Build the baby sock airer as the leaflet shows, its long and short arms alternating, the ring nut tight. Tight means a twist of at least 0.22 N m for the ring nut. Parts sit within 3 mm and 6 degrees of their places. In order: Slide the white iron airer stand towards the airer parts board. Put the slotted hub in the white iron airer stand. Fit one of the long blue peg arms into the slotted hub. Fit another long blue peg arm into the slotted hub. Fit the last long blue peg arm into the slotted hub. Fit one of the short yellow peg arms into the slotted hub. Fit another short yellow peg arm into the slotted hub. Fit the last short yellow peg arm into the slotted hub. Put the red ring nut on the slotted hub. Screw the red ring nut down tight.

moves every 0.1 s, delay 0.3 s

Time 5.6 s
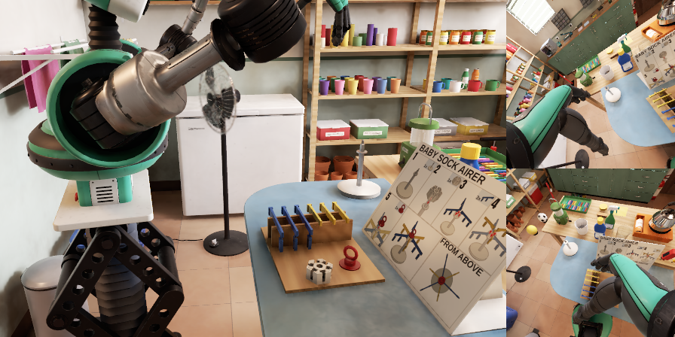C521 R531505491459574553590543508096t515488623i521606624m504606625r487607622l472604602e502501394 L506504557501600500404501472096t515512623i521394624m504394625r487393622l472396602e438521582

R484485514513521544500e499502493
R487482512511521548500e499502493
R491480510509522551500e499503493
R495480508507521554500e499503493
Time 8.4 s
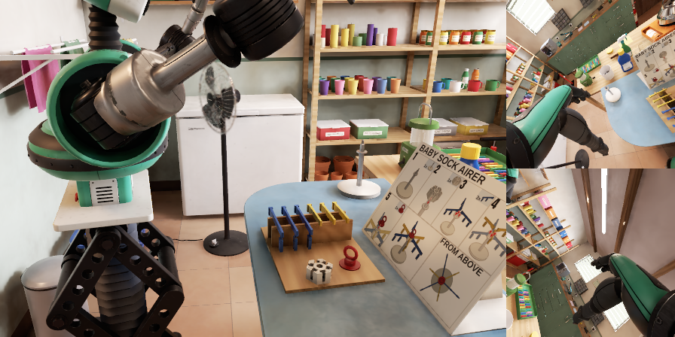C521 R556481505573557539522428566096t515488623i521606624m504606625r488607622l472604602e500500392 L506504557501600500404501472096t515512623i521394624m504394625r487393622l472396602e438521582

R501518473498517522500e502500506
R498517474499516523500e502500505
R495517475499515523500e501500504
R493517477499514522500e501501504
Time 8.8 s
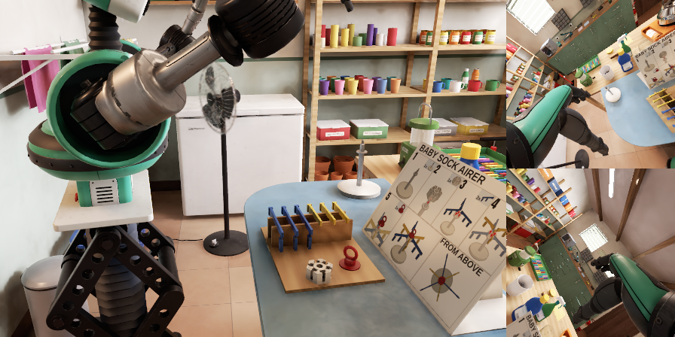C521 R558488494562576516555442561096t515488623i521606624m504606625r487607622l472604602e501500395 L506504557501600500404501472096t515512623i521394624m504394625r487393622l472396602e438521582

R491514479499513521500e501501504
R490512481500511519500e501501502
R490510483500509517500e501500502
R490509485499508515500e501501503
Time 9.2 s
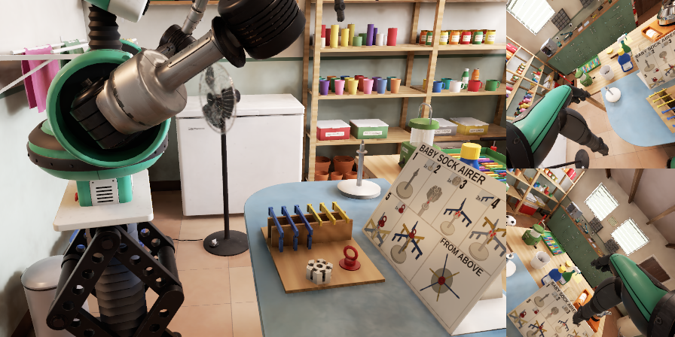C521 R556496483537593505581465546096t515488623i521606624m504606625r487607622l472604602e502500396 L506504557501600500404501472096t515512623i521394624m504394625r487393622l472396602e438521582

R491506488498507513500
R492505491499506511500
R493503493499504508500
R495502494499503506500
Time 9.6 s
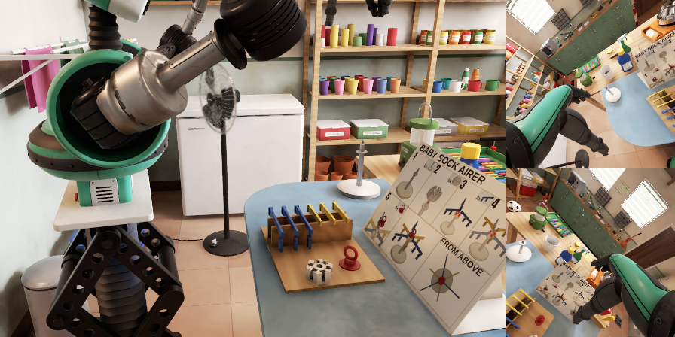C521 R551501476514599502593486534096t515488623i521606624m504606625r487607622l472604602e502501397 L506504557501600500404501472096t515512623i521394624m504394625r487393622l472396602e438521582

R497501496
hold
hold
hold
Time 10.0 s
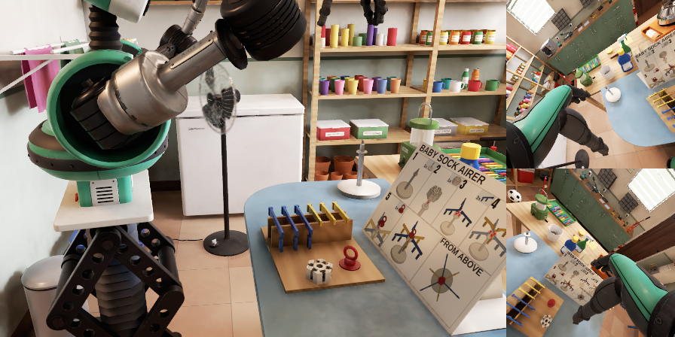C521 R548503473501600500596499528096t515488623i521606624m504606625r487607622l472604602e502501397 L506504557501600500404501472096t515512623i521394624m504394625r487393622l472396602e438521582

B500501500
B501506502
B503514505
B504522508
B505530511
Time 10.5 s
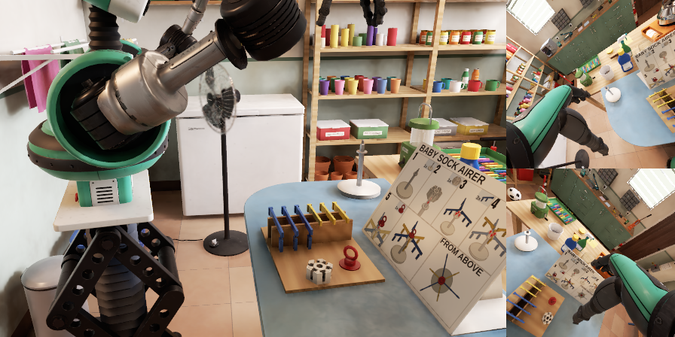C521 R547503473501600500596500527096t515488623i521606624m504606625r487607622l472604602e502501397 L506504557501600500404501472096t515512623i521394624m504394625r487393622l472396602e438521582

B506539514
B508546516
B509551518
B509556520
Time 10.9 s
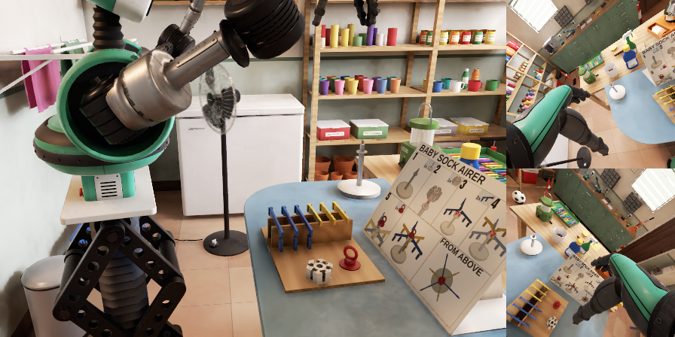C521 R546503485501600500595499530096t515488623i521606624m504606625r487607622l472604602e502501407 L502504568501600501405501469096t515512623i521394624m504394625r487393622l472396602e435521591

B509561522
B510564523
B511566524
B511568524
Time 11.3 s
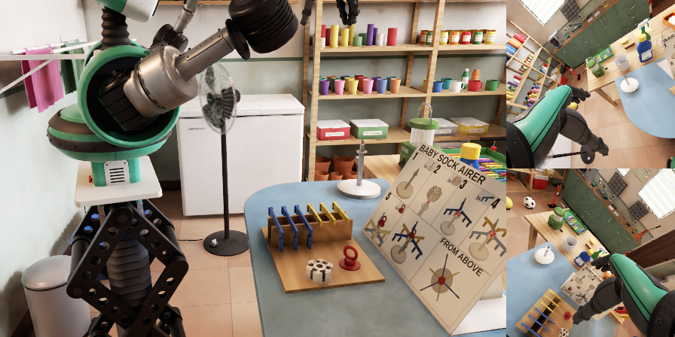C521 R542503514501600500594500535096t515488623i521606624m504606625r487607622l472604602e503501432 L494504594501600500407501464096t515512623i521394624m504394625r487393622l472396602e426521612

B511567524
B510565523
B510562522
B509559521
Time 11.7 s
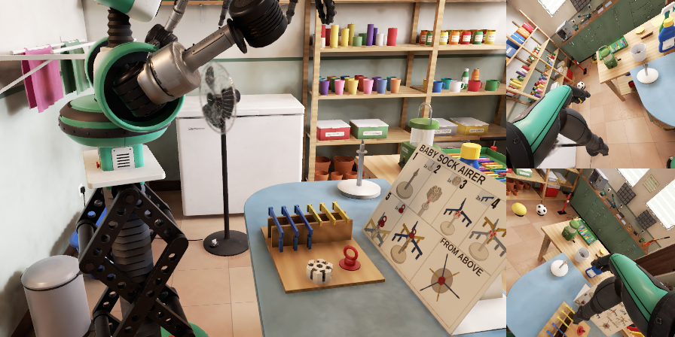C521 R534503550501600500591500541096t515488623i521606624m504606625r487607622l472604602e501501464 L481504627501600500409501458096t515512623i521394624m504394625r487393622l472396602e412521639

B509554520
B508548517
B507541515
B506534512
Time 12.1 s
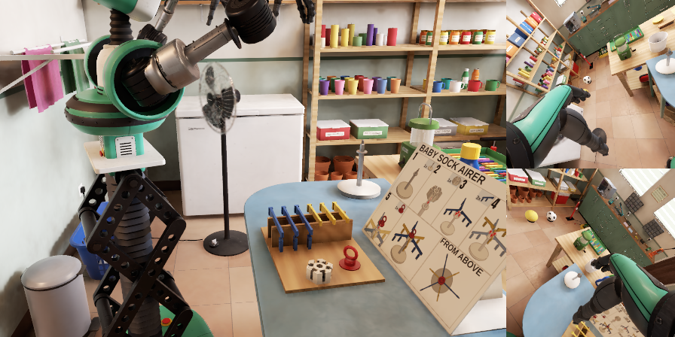C521 R525503582501600500588500547096t515488623i521606624m504606625r487607622l472604602e497501495 L467504655501600500412501452096t515512623i521394624m504394625r487393622l472396602e397521663

B505526509
B503518506
B501509504
hold
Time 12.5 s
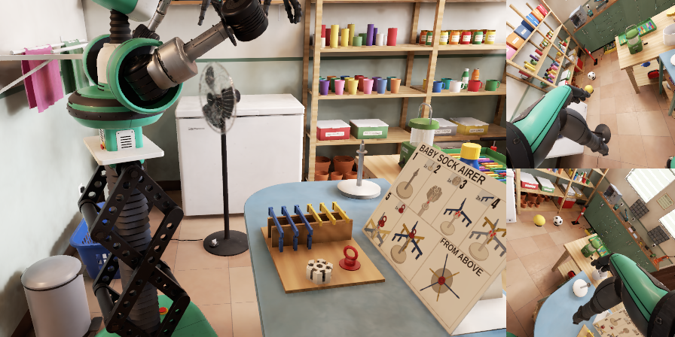C521 R518503602501600500586500550096t515488623i521606624m504606625r488607622l472604602e493501516 L457504674501600500414501449096t515512623i521394624m504394625r487393622l472396602e386521680

hold
hold
hold
R499500502
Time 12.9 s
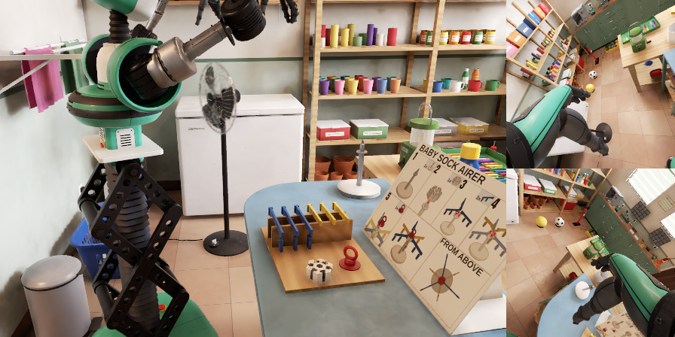C521 R516503606501600500586499551096t515488623i521606624m504606625r487607622l472604602e492501522 L455504677501600500415501448096t515512623i521394624m504394625r487393622l472396602e383521684

hold
hold
hold
hold
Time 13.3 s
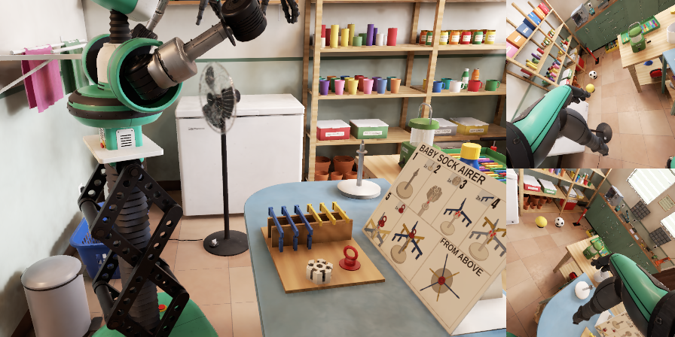C521 R517503606501600500586499551096t515488623i521606624m504606625r488607622l472604602e492501522 L455504677501600500415501448096t515512623i521394624m504394625r487393622l472396602e383521684

hold
Ri501500500r500487501l500497502
Ri502500500m501500500r500460494l502476507
Ri502500500m502500500r502440468l506444494
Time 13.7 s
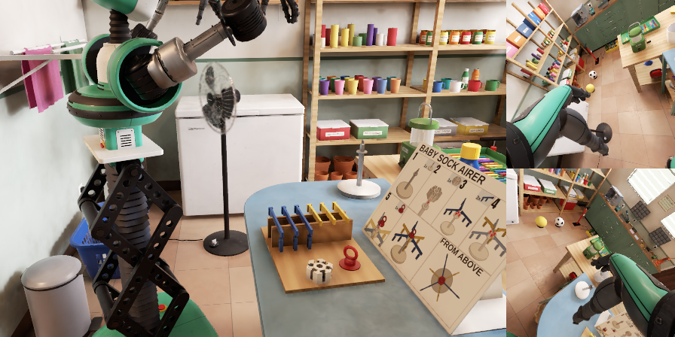C521 R517503606501600500586499551096t515488623i521606624m504606625r487607622l472604602e492501522 L455504676501600500415501448096t515512623i521394624m504394625r487393622l472396602e383521684

Rr503451451l507440465
Rr503478455l504465454
Rl501493468
Rl500501487
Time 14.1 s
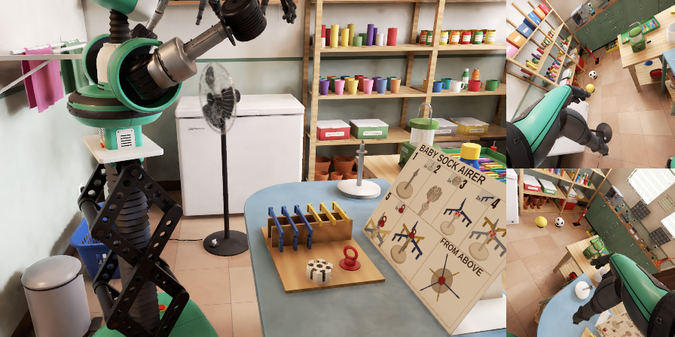C521 R517503606501600500586499551096t515488623i523606624m505606625r488551602l476559604e492501522 L455504677501600500415501448096t515512623i521394624m504394625r487393622l472396602e383521684

Rt500501500i500497501m500499500r500500497l501501495
R504506497501503501500t500506501i500490501m500493500
R511515493502507501500t500511501i500486501m500488500
R520528487504512502500t500515501i501488500m500488500
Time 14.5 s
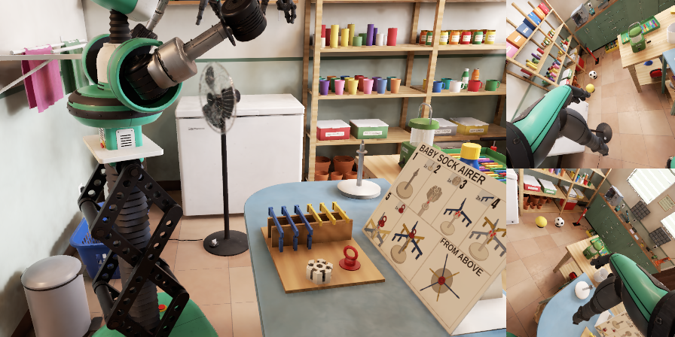C521 R517503606501600500586499551096t515488623i523605624m506606625r490540567l478539562e492501522 L455504677501600500415501448096t515512623i521394624m504394625r487393622l472396602e383521684

R528539482506517503500t500512500i501489500m500488500
R535548477508522503500t500512500i500489500m500488500
R538552475509524503500t500513500i500489500m500488500e507526468
R539555474509525502500t500513500i500490500m500488500
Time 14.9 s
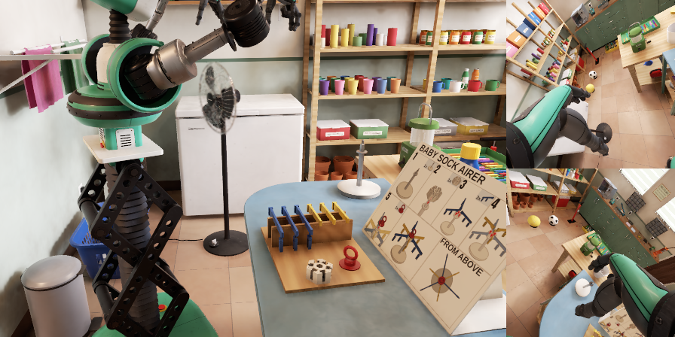C521 R522511603499600504592499540075t515502625i524590626m506593625r490540566l479539560e494504518 L455504677501600500415501448096t515512623i521394624m504394625r487393622l472396602e383521684

R539555475509525501500i500495500m500495500
R538556475509525500500t500502500i500497500m500495500
R538556475509525499500t500498500i500498500m500499500
R538556475509526498500t500505499i500495499m500495499r500500499l500500499
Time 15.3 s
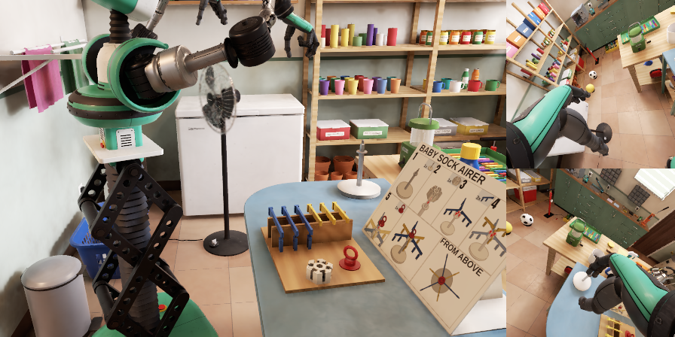C521 R538532593499598517600500508045t515517624i524576626m506578625r490540566l479539560e497515506 L455504676501600500415501448096t515512623i521394624m504394625r487393622l472396602e383521684

R537555475509526497500t500502500i500499500m501498500r499500500e499521486
R537555475509525497500t500506499i500498499m500497499e500518490
R537555476509525496500t500499500i500502500m500501500r500500501
R537557476508525495500
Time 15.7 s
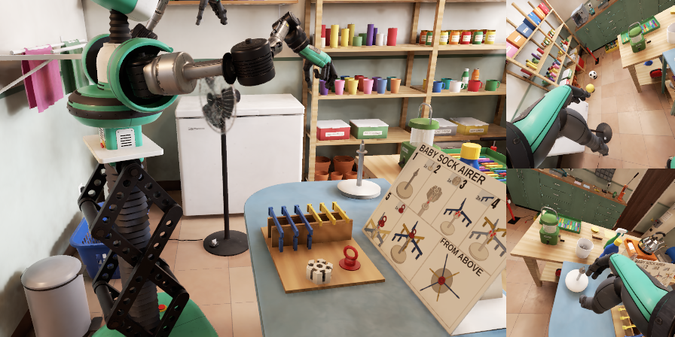C521 R554555583509595529596500472038t515520624i524572625m506574625r490540565l479539559e498527498 L455504677501600500415501448096t515512623i521394624m504394625r487393622l472396602e383521684

R536556478508524494500
R531557482509521492500l500500501
R525557487510517490500e501522506
R517557493510511489500e500522505
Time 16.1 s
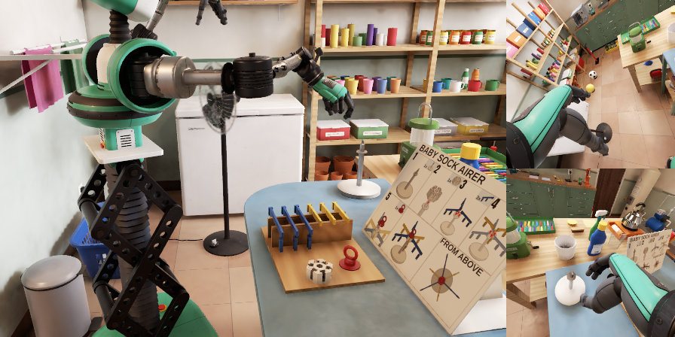C521 R569578573525590534581500441039t515520624i524574625m506574625r490540566l479539559e498535495 L455504676501600500415501448096t515512623i521394624m504394625r487393622l472396602e383521684

R511555498511506488500e499524505
R506554502511503488500e497527504
R504551503511501487500e497526506
R503542504509500489500e496525506
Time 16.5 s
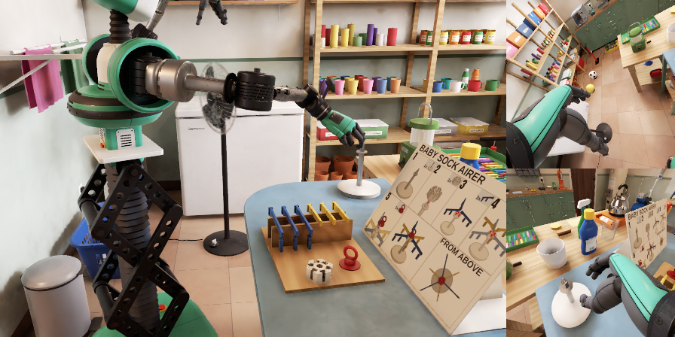C521 R580601569544581540567500426040t515520624i524574625m506575625r490540566l479539560e498544497 L455504676501600500415501448096t515512623i521394624m504394625r487393622l472396602e383521684

R502531503507500492500e495524505
R501516502504500495500e496517503
R500507501
R500500501
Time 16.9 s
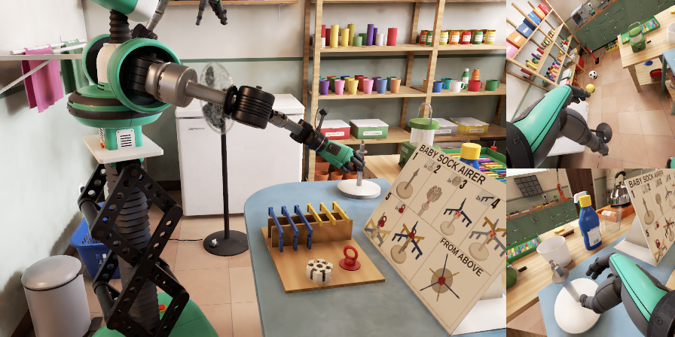C521 R582619570556567549566500425040t515520624i524574625m506575625r490540566l479539560e497555500 L455504677501600500415501448096t515512623i521394624m504394625r487393622l472396602e383521684

hold
hold
hold
hold
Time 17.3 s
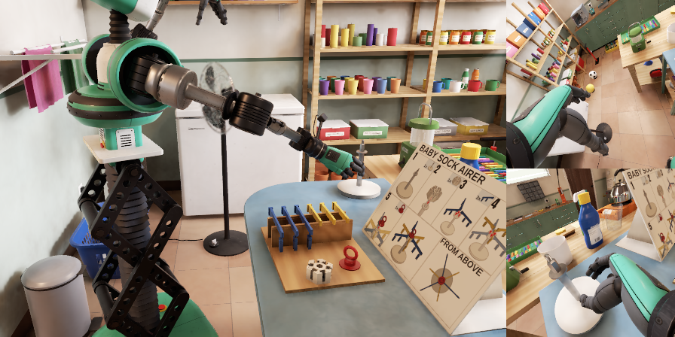C521 R582622570558564550566499425040t515520624i524574625m506575625r490540566l479539560e496559500 L455504676501600500415501448096t515512623i521394624m504394625r487393622l472396602e383521684

hold
R500499501
hold
R500499500
hold
R501501502
R503507508e499509509
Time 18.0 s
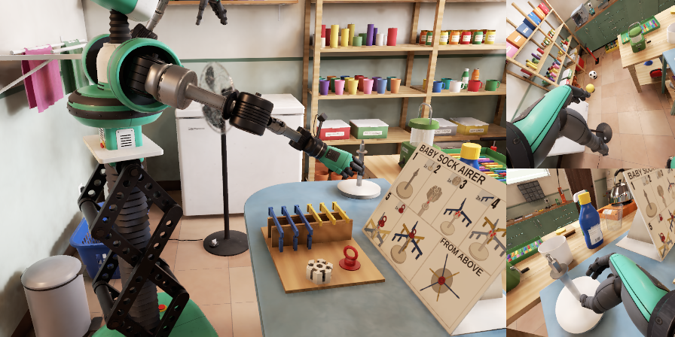C521 R582622571558564550566500425040t515520624i524574625m506575625r490540566l479539560e496559501 L455504677501600500415501448096t515512623i521394624m504394625r487393622l472396602e383521684

R507511514e498515516
R512512516e498518522
R515509516501500500500e498515524
R515508514
R512505511
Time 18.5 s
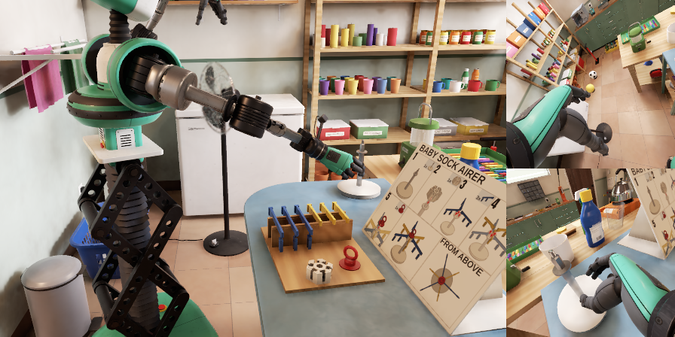C521 R584625574558564551566500425040t515520624i524574625m506575625r490540566l479539560e496562504 L455504676501600500415501448096t515512623i521394624m504394625r487393622l472396602e383521684

R507502506
hold
hold
hold
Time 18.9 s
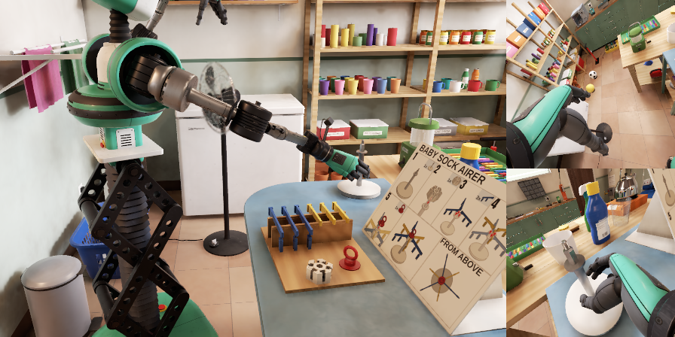C521 R589628579557564551566500425040t515520624i524574625m506575625r490540566l479539560e495567514 L455504677501600500415501448096t515512623i521394624m504394625r487393622l472396602e383521684

hold
Rt500503500i500497500m500497500
Rt500504500i500496500m500496500
Ri500496500m500496500
Rt500503500i500496500m500496500
Rt500503500i500496500m500496500
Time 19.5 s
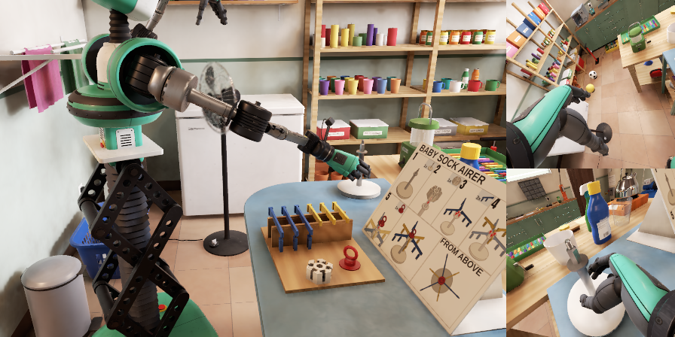C521 R590628580558564551566500425038t515520624i524573625m506574625r490540566l479539560e495567515 L455504677501600500415501448096t515512623i521394624m504394625r487393622l472396602e383521684

Ri500496500m500496500
Rt500503500i500496500m500496500
Rt500503500i500496500m500496500
Rt500503500i500496500m500496500
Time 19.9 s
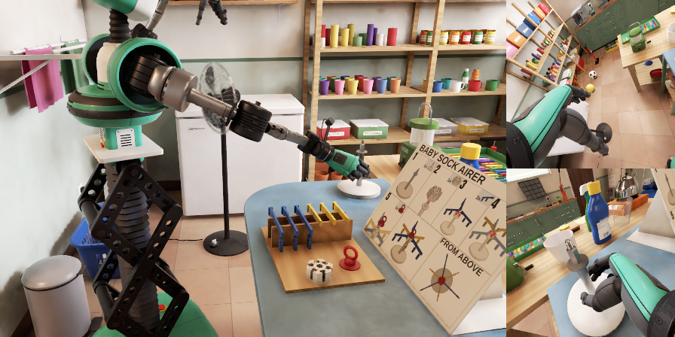C521 R590628580558564551566500425028t515525624i524568625m506568625r490540566l479539560e495567515 L455504677501600500415501448096t515512623i521394624m504394625r487393622l472396602e383521684

Rt500503500i500496500m500496500
Rt500503500i500496500m500496500
Rt499504500i500496500m500501500
Ri500495500
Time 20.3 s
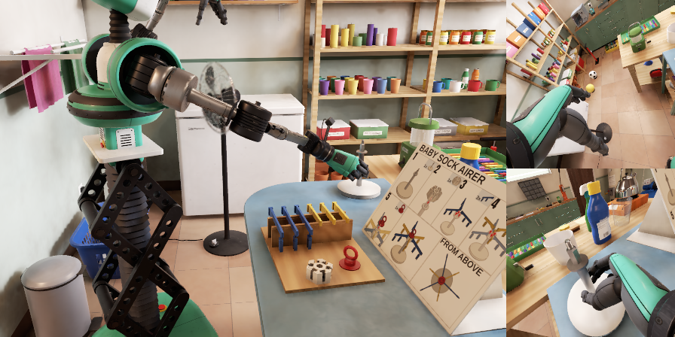C521 R590628580558564551566500425020t515528624i524563625m506564625r490540566l479539560e495567515 L455504677501600500415501448096t515512623i521394624m504394625r487393622l472396602e383521684

Rt500504500i499500500
Rt501506499i499496499m500496499r500500499l500500499
Rt501513496i498492497m500492498r500500497l500500497
Rt501515495i498490496m500491497l501500497
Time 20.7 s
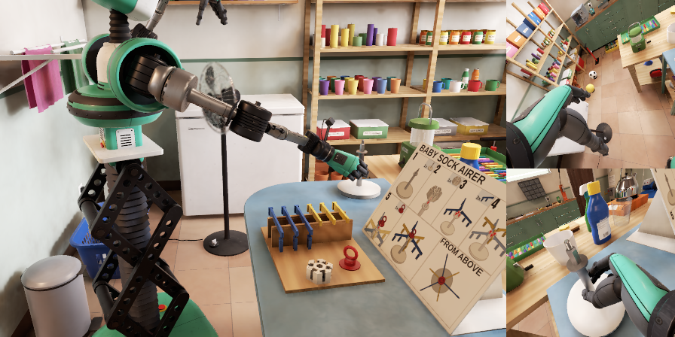C521 R590628580558564551566500425015t515531624i524559626m506563625r490540566l479539560e495567515 L455504676501600500415501448096t515512623i521394624m504394625r487393622l472396602e383521684

Rt502518493i498489496m500490496r500500497
Rt502521491i498487495m499489495r500500497l501501498
Rt502522491r500500497l501500498
Rt502522491m499488495r500500497l500500498
Rt503526489i497486494m500487494r500500497l500500498
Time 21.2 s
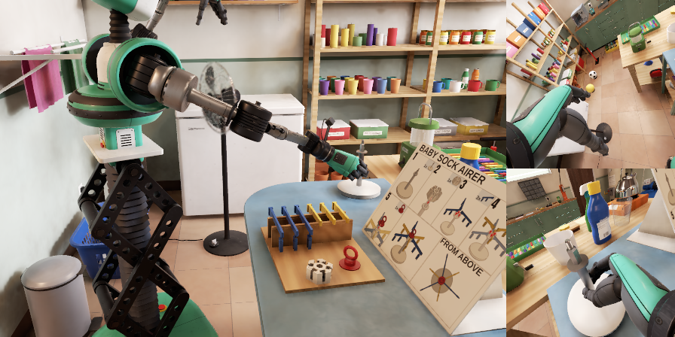C521 R590628580558564551566500425011t515534624i523558625m507561625r490540563l479539557e495567515 L455504677501600500415501448096t515512623i521394624m504394625r487393622l472396602e383521684

Rt503529487i497484493m500485493l500500498
Rt504531485i497483492m499484492r500501497l500501498
Rl500501498
R496499499
R487499497i495485493r499501499l500501499e498504488
R478499495e495507479
R468499492e493508473
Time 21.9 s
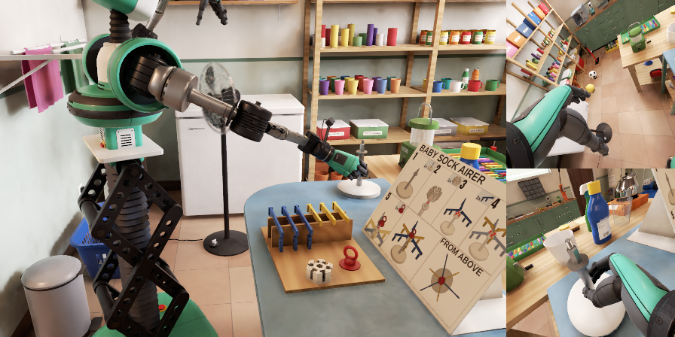C521 R590628580557564551566500425009t516535623i526556625m506561624r490541557l479541552e495567515 L455504677501600500415501448096t515512623i521394624m504394625r487393622l472396602e383521684

R463499491t503529486i495482492r500502499e491509472
R461499491
R462500491
R463500492500500501500e490506477
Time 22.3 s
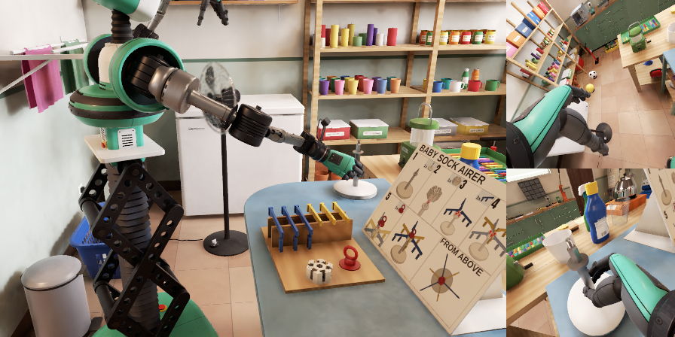C521 R585628579558564551566500425009t516536623i525558625m506562625r490541556l478542551e494569509 L456505677501600500415501448096t515512623i521394624m504394625r487393622l472396602e383521684

R464500492e489507478
R463500492e489507480
R462500492t504527487m499481491e488507481
R461500492
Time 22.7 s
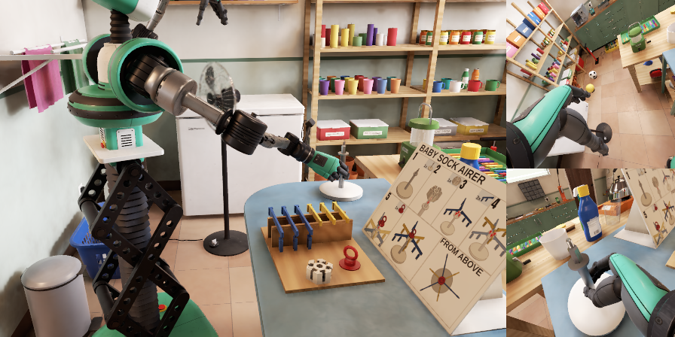C521 R572628576558564551566500425009t515537623i524559625m506563625r490543556l478542551e491571500 L455504677501600500415501448096t515512623i521394624m504394625r487393622l472396602e383521684

R461500492
R462501492e488506483
R462501492e488507484
R462501492e487507485
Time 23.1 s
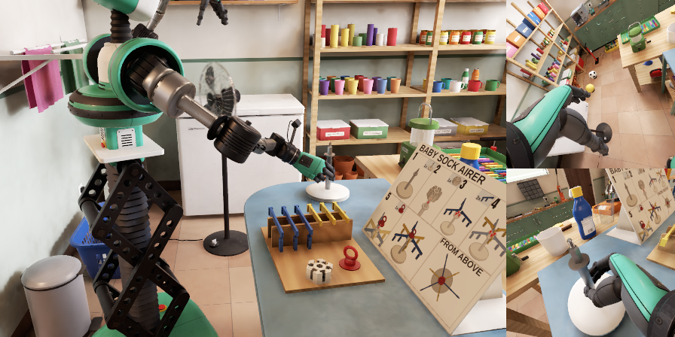C521 R559628573558564551566500425009t514537623i524559625m504563625r490543556l478542551e486574492 L456504677501600500415501448096t515512623i521394624m504394625r487393622l472396602e383521684

R461501492e486507486
R461501492e487506487
R461501492e486507487
R462500492e485507488
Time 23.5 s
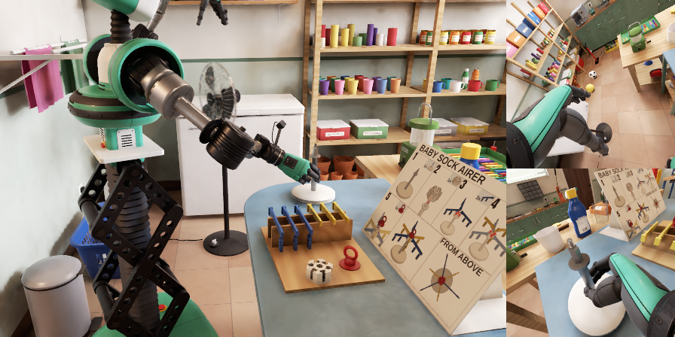C521 R547628570558564551566500425009t514537623i524559625m504563625r490543556l478542551e482576487 L456505677501600500415501448096t515512623i521394624m504394625r487393622l472396602e383521684

R463500492i496480491m502480490e484508489
R467501493e485508490
R474500495
R483499497m496482491
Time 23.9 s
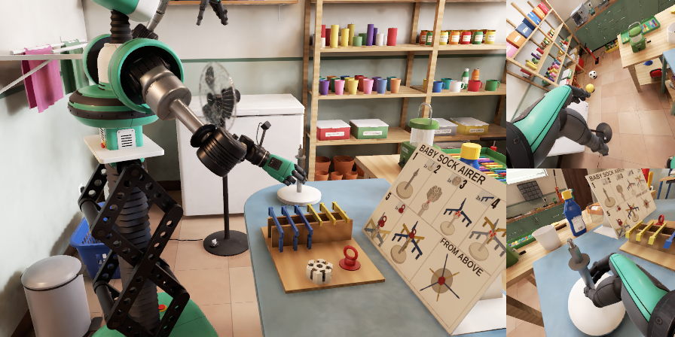C521 R534628567558564551566500425009t514537623i524559625m504563625r490543556l478542551e477578482 L456504677501600500415501448096t515512623i521394624m504394625r487393622l472396602e383521684

hold
hold
hold
R498499500t502518493i496487495m497487495
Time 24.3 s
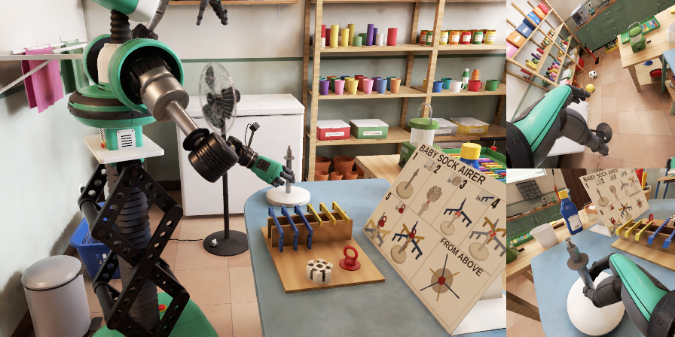C521 R526628566557564551566500425009t516536623i525558625m510563625r490543556l478542551e473580479 L455504677501600500415501448096t515512623i521394624m504394625r487393622l472396602e383521684

R500499500t501504499i499497499m499497499
R500499500t500499500i500501500m501501500
Rt501499500i501502500m501501500
Rt500499500i500502500m501502500
Rt500498500i500502500m501502500
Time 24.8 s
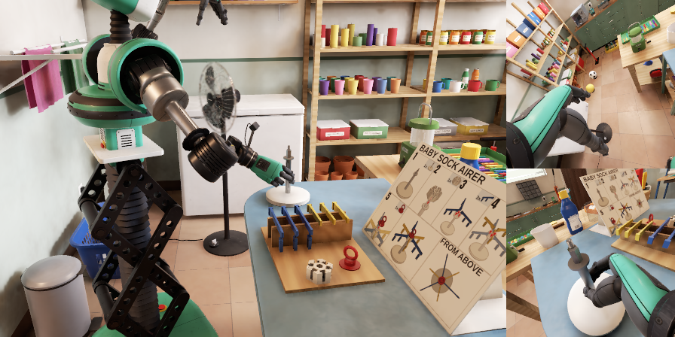C521 R526628566557564551566500425010t515536623i525559625m508563625r490543556l478542551e473580479 L455504676501600500415501448096t515512623i521394624m504394625r487393622l472396602e383521684

Rt500493500i500508499m500506499r500499502l500499501
Rt500487501i499512500m499511500r500497503l500500503
Rt500486501i499513500m498511500r500498506l500499504
Ri499508500m498505500r500499504
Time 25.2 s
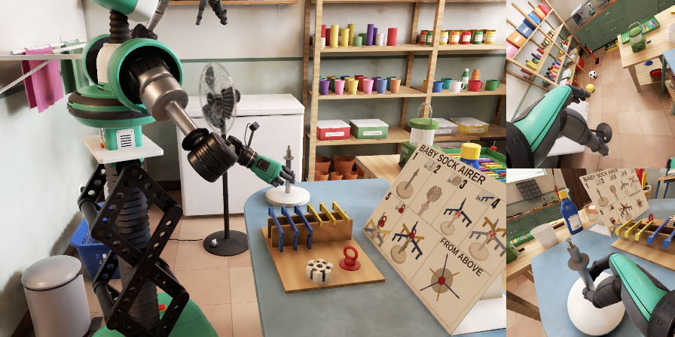C521 R526628566557564551566501425015t515534623i525562626m509566626r490543556l478542551e473580479 L455504677501600500415501448096t515512623i521394624m504394625r487393622l472396602e383521684

Rl501498504
R498499496500497500500t500498500m499499500r500500502
R493497488500492500500r500500502l501499503
R488491479498487501500r500500502
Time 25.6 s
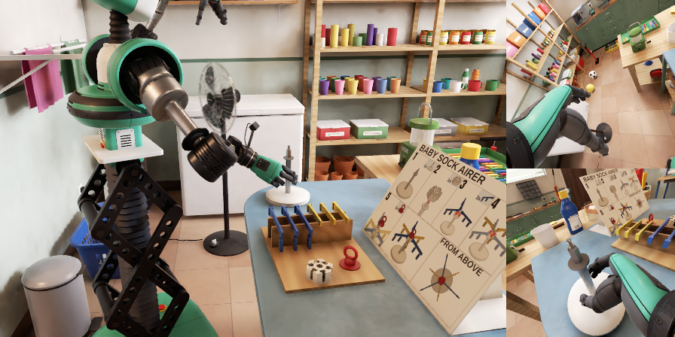C521 R526628566557564551566500425042t515519624i524576625m508577625r490540561l478541555e473580479 L455504677501600500415501448096t515512623i521394624m504394625r487393622l472396602e383521684

R484483474496484504500r500500502
R486471475491486508500r500500502l500500501
R491458481484490512500r500500502
R496450490479494514500
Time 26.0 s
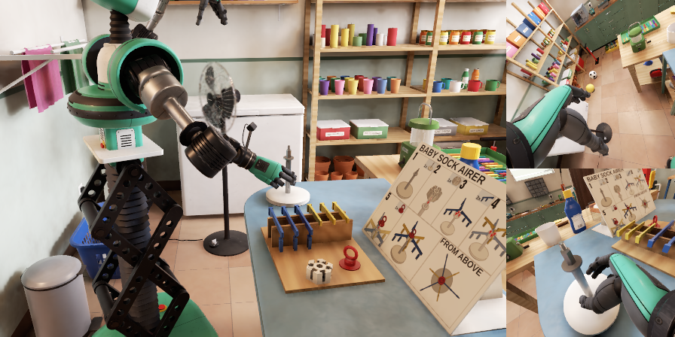C521 R523627562552565556573500432044t515518624i524576625m507576625r490540564l479539559e472573472 L455504677501600500415501448096t515512623i521394624m504394625r487393622l472396602e383521684

R499448498478496515500
R500455502480498514500
R500466503485499511500
R500480502491499507500
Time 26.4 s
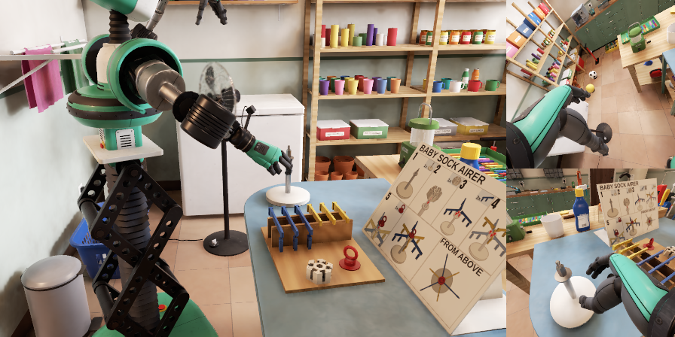C521 R518612553533581548582500443044t515518624i524576625m507576625r490540566l479539560e474553463 L455504676501600500415501448096t515512623i521394624m504394625r487393622l472396602e383521684

R501491501496500503500
hold
hold
hold
